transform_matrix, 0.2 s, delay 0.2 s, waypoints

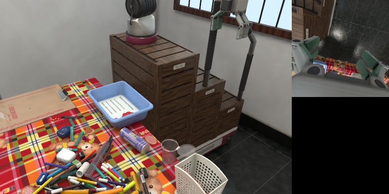R 204 459 311, 0 0 -100, 0 100 0, 112. Camera 974 1056 612, -46 -70 -54, -84 55 0
matrix: -1.000 -0.001 -0.002 0.204 -0.001 1.000 0.000 0.459 0.002 0.000 -1.000 0.311; gripper: 0.112

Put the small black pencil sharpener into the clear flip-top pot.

matrix: -0.963 0.223 -0.151 0.210 0.202 0.969 0.142 0.513 0.178 0.106 -0.978 0.285
